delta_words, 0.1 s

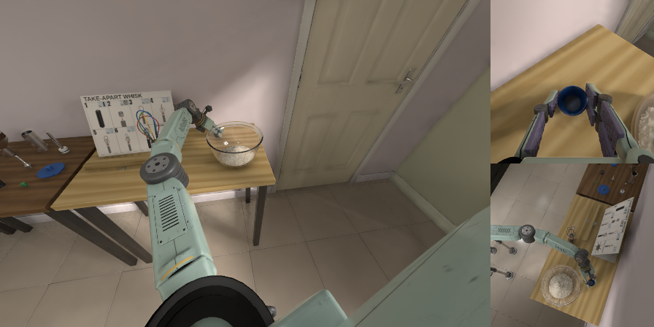R -163 495 786, 35 77 54, 84 0 -55, 45. Base. Camera 542, 0 69 73, 100 0 0

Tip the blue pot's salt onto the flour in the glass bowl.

R down 10 close 4
